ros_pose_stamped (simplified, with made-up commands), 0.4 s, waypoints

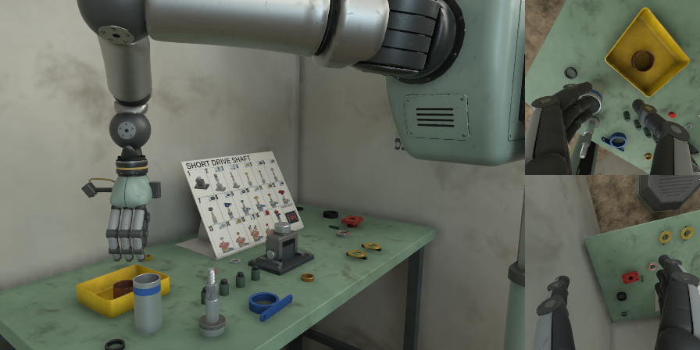R 434 -537 307, 0 0 -100, 0 100 0, 126, tips 0 -75 145, 23 74 147, 0 74 147, -23 74 147. L 516 407 148, 0 0 -100, 73 -69 0, 59, tips 0 39 145, 23 -38 146, 0 -38 146, -23 -38 146. Base. Camera -249 747 423, 74 -66 -16, -66 -75 0
right_pose: {position: {x: 0.4344, y: -0.5374, z: 0.3068}, orientation: {x: 0.000, y: -1.000, z: -0.001, w: 0.001}}
right_gripper: {position: 0.1261}
right_thumb: {thumb_x: 0.0000, thumb_y: -0.0753, thumb_z: 0.1451}
right_index: {index_x: 0.0230, index_y: 0.0736, index_z: 0.1467}
right_middle: {middle_x: 0.0000, middle_y: 0.0736, middle_z: 0.1467}
right_ring: {ring_x: -0.0230, ring_y: 0.0736, ring_z: 0.1467}
left_pose: {position: {x: 0.5161, y: 0.4070, z: 0.1479}, orientation: {x: -0.919, y: -0.395, z: -0.001, w: 0.001}}
left_gripper: {position: 0.0592}
left_thumb: {thumb_x: 0.0000, thumb_y: 0.0392, thumb_z: 0.1449}
left_index: {index_x: 0.0230, index_y: -0.0377, index_z: 0.1463}
left_middle: {middle_x: 0.0000, middle_y: -0.0377, middle_z: 0.1465}
left_ring: {ring_x: -0.0230, ring_y: -0.0380, ring_z: 0.1463}
base: {forward: 0.0000, left: 0.0000, turn_left: 0.000}

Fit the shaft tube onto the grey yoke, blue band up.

right_pose: {position: {x: 0.4345, y: -0.5376, z: 0.3066}, orientation: {x: 0.000, y: -1.000, z: -0.001, w: 0.000}}
left_pose: {position: {x: 0.4624, y: 0.4126, z: 0.1395}, orientation: {x: -0.895, y: -0.446, z: 0.004, w: -0.004}}
left_gripper: {position: 0.0598}
left_thumb: {thumb_x: 0.0000, thumb_y: 0.0391, thumb_z: 0.1446}
left_index: {index_x: 0.0230, index_y: -0.0371, index_z: 0.1463}
left_middle: {middle_x: 0.0000, middle_y: -0.0372, middle_z: 0.1465}
left_ring: {ring_x: -0.0230, ring_y: -0.0373, ring_z: 0.1464}
base: {forward: 0.0002, left: -0.0003, turn_left: -0.001}
